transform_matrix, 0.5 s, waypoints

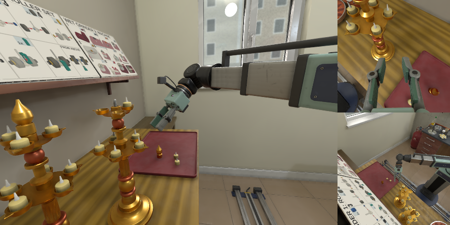R 610 -360 235, 57 48 -66, 65 -76 0, 34. Camera 474 121 403, 19 -95 -25, -98 -18 -6
matrix: 0.505 0.649 0.569 0.610 0.431 -0.761 0.484 -0.360 0.747 0.001 -0.664 0.235; gripper: 0.034

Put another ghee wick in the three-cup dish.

matrix: 0.510 0.648 0.566 0.566 0.435 -0.762 0.480 -0.479 0.742 0.001 -0.670 0.067
